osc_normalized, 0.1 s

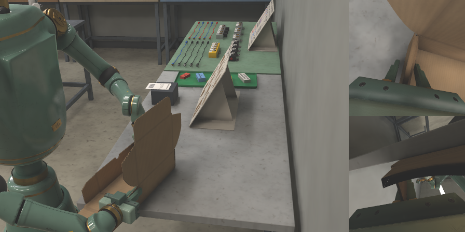R 461 -134 58, 26 96 -8, -96 27 1, 3. L 468 107 35, 45 -15 -88, -26 -97 3, 39. Base. Camera 806 -1053 805, -20 87 -45, 98 21 -4

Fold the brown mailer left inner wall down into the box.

[0.000, 0.000, 0.000, 0.000, 0.000, 0.000, 1.00, -0.003, 0.004, -0.024, 0.000, 0.000, 0.000, 0.30, 0.000, 0.000, 0.000]
